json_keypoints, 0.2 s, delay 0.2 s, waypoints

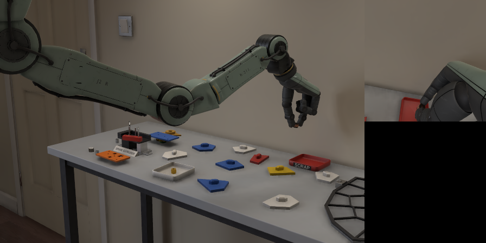R 870 -209 139, 1 7 -100, 92 -39 -1, 0, tips 21 42 148, 21 71 150, 8 52 82, -13 50 73. Camera -401 -961 499, 70 68 -24, 69 -72 -1
{"arm": {"points": [867.8, -217.2, 258.6, 860.2, -205.4, 138.9, 879.0, -213.3, 138.7], "thumb": [21.0, 42.1, 148.4], "index": [21.3, 70.8, 150.5], "middle": [8.0, 52.4, 82.2], "ring": [-13.3, 50.1, 72.9]}}

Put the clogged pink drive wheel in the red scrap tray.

{"arm": {"points": [887.7, -246.1, 213.6, 882.4, -235.0, 93.7, 900.6, -244.4, 93.8], "thumb": [21.8, 46.8, 147.1], "index": [22.4, 66.6, 149.4], "middle": [7.9, 52.3, 82.4], "ring": [-13.3, 49.6, 73.3]}}
